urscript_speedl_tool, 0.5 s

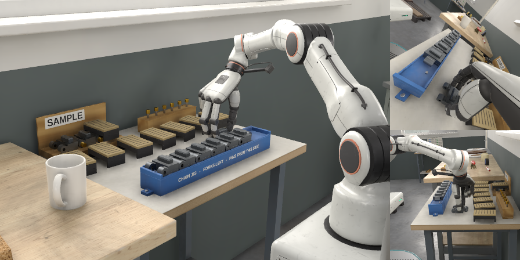R 97 506 1525, 0 100 0, -70 0 -71, 54, tips 21 29 176, 34 104 178, 9 105 177, -14 57 88, -30 57 79. Base. Camera 538, 1 32 95, 100 -2 0

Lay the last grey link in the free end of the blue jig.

speedl(in_tool([0.000, -0.001, -0.022, 0.00, 0.00, 0.00]), a=5)
rq_move(181)
set_thumb([0.000, 0.002, 0.000])
set_index([-0.002, -0.003, 0.001])
set_middle([0.000, -0.002, 0.000])
set_ring([0.000, 0.003, -0.011])
set_little([-0.002, 0.003, -0.008])
set_base([0.000, 0.000, 0.000])
